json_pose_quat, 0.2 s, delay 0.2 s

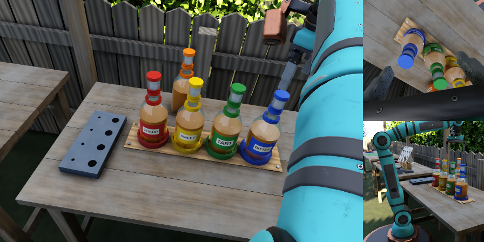R 413 -232 386, -1 -1 -100, -53 85 0, 110. Camera -23 169 691, 70 -19 -69, -18 -98 9
{"arm": {"position": [0.413, -0.232, 0.386], "rotation": [0.006, 0.275, -0.961, 0.003], "gripper": 0.110}}

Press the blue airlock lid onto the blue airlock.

{"arm": {"position": [0.408, -0.229, 0.392], "rotation": [0.002, 0.275, -0.962, 0.000]}}
